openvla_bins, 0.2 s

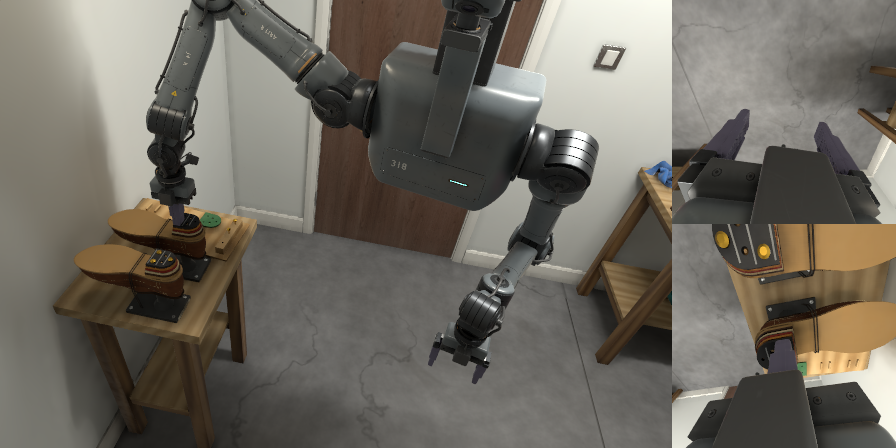R -408 -14 1198, -9 75 65, -98 -18 7, 0. L 277 336 1087, -9 75 65, -92 -32 24, 94. Base. Camera 1014, 9 -75 -65

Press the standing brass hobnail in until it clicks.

130 122 126 128 128 128 1 128 128 128 128 128 128 255 128 128 128
